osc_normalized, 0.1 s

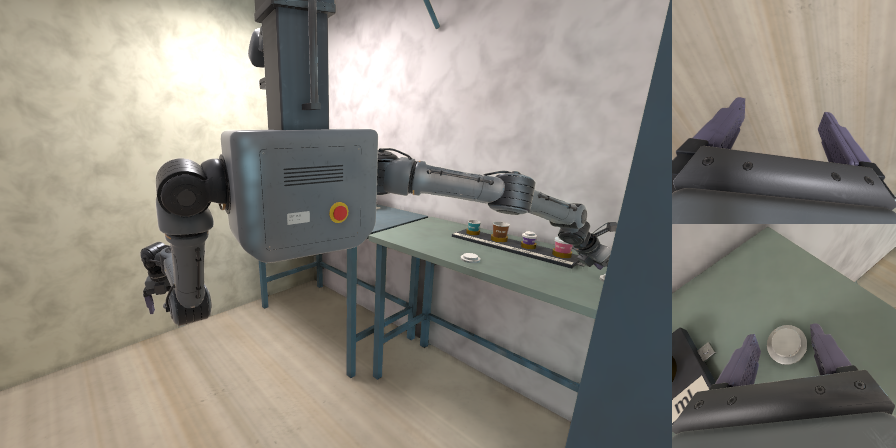R -229 -973 842, -26 -71 -66, -94 34 0, 65. L 500 332 676, 7 -6 -100, -19 -98 4, 94. Base. Camera -745 277 1299, 86 -43 -28, -45 -89 -1

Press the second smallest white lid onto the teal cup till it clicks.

[-0.004, -0.017, -0.027, 0.000, 0.000, 0.000, 0.02, 0.000, 0.000, 0.000, 0.000, 0.000, 0.000, -1.00, 0.000, 0.000, 0.000]
